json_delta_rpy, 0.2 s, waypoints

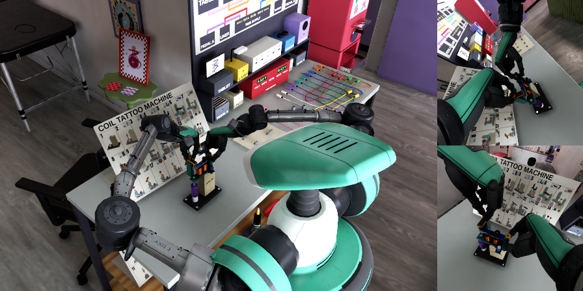R 464 -151 1061, 3 44 -90, 100 1 4, 3, tips 15 34 124, 16 60 126, 7 44 63, -10 43 56, -22 42 51. L 484 -74 1104, 0 -4 -100, -9 99 -4, 0, tips 7 -37 125, 23 -55 125, 7 -44 71, -9 -40 65, -21 -40 57. Base. Camera -223 566 1950, 51 -56 -65, -74 -67 0

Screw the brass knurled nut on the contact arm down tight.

{"right": {"position": {"x": 0.2, "y": 0.6, "z": 0.5}, "rotation": {"roll": -0.1, "pitch": 0.2, "yaw": -0.1}, "grip": 0.00, "thumb": {"thumb_x": 1.9, "thumb_y": 17.6, "thumb_z": -5.9}, "index": {"index_x": 3.0, "index_y": -17.9, "index_z": -6.4}, "middle": {"middle_x": -0.1, "middle_y": -0.4, "middle_z": 0.0}, "ring": {"ring_x": -0.3, "ring_y": -0.6, "ring_z": 0.0}, "little": {"little_x": 0.4, "little_y": 0.0, "little_z": 0.2}}, "left": {"position": {"x": 0.4, "y": -0.6, "z": -0.2}, "rotation": {"roll": 0.3, "pitch": 0.5, "yaw": 0.3}, "thumb": {"thumb_x": -5.0, "thumb_y": -0.4, "thumb_z": -0.5}, "index": {"index_x": 4.6, "index_y": -2.6, "index_z": 0.0}, "middle": {"middle_x": -0.1, "middle_y": -0.1, "middle_z": -1.7}, "ring": {"ring_x": 0.0, "ring_y": 0.0, "ring_z": 0.2}, "little": {"little_x": -0.6, "little_y": 0.0, "little_z": -0.9}}, "base": {"forward": 0.0, "left": 0.5, "turn_left": 0.0}}
